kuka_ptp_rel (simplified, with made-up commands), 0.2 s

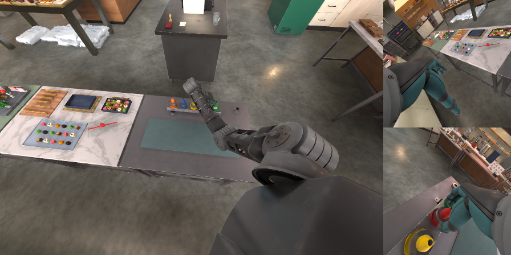R joints 20 15 29 74 -35 -108 99, 402 -609 96, 0 0 -100, -76 -65 0, 58, tips 15 10 124, 24 83 125, 6 83 125, -10 40 66. L joints 50 50 -26 114 51 -98 35, 553 292 437, 0 0 -100, -100 0 0, 96, tips 15 12 123, 21 -106 124, 4 -106 125, -13 -107 122. Torso joints 497. Base. Head -60 62. Camera 192 -56 819, 24 -41 -88, -86 -50 0

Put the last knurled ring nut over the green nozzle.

R: PTP_REL {A1 -0.40, A2 -1.52, A3 2.85, A4 6.91, A5 -3.74, A6 -1.35, A7 -8.18}
R: GRIP(57.1)
L: PTP_REL {A1 -0.15, A2 0.09, A3 0.04, A4 0.10, A5 0.01, A6 0.05, A7 0.02}
